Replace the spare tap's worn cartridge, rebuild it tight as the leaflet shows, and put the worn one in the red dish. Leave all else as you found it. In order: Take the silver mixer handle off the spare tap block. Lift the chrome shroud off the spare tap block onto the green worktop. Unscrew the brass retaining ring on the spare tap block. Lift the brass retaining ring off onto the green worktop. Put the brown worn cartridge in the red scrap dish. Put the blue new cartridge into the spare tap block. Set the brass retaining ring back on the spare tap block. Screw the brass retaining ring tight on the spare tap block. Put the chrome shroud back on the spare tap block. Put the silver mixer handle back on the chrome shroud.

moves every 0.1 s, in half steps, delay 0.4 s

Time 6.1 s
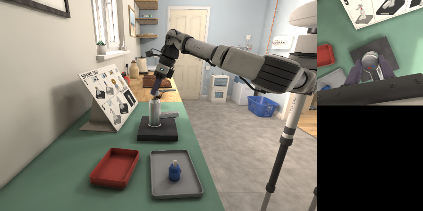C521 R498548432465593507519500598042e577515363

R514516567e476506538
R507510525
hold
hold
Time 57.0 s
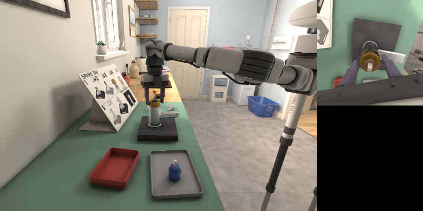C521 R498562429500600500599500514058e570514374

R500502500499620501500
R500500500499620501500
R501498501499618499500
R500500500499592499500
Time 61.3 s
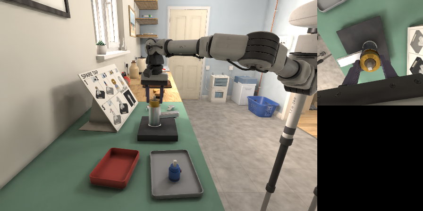C521 R498561429500600501400500490048e573502376

R500480500
R501460501500502500500
R502448510500512500500
R501452523500522500500
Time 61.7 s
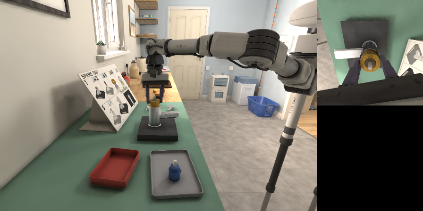C521 R498561429500600500402500480048e573502377

R499464548499530499500
R497476574500534500500
R497490592500538500500
R496502599500542500500
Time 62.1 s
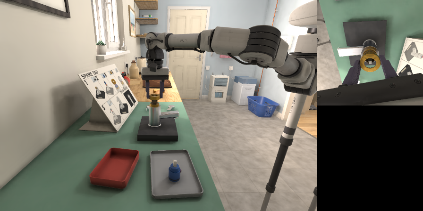C521 R498553431500600500401500486048e573498379

R497520598500548500500
R497536592500552500500
R496556578499552501500
R498574564500552503500
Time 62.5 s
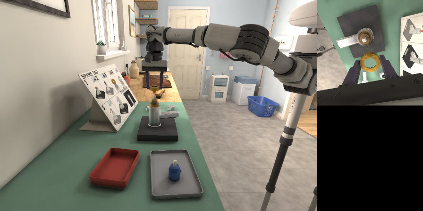C521 R498549447500600500401500513048e567499392

R499588543501550501500
R498594526500544500500
R499594513500532500500
R500592506500522500500
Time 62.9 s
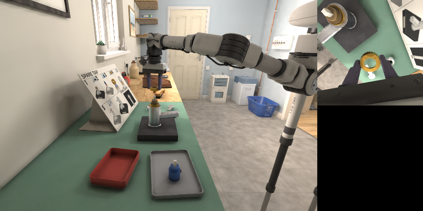C521 R497559465500600500413500549048e562506403

R499586501
R500576500
R500560500e497540494
R500542500e498532496
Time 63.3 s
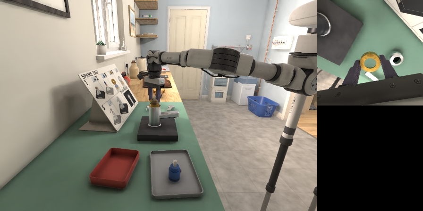C521 R497579471500600500431500572048e559517404

R500522500e500510500
hold
R500504500
hold
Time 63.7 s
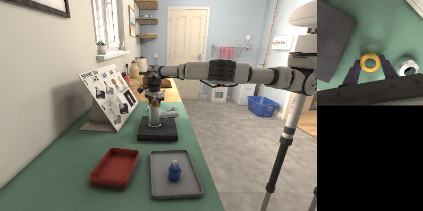C521 R497594471500600500433500574048e558525404

R500504500500500500518
R500502500
hold
hold
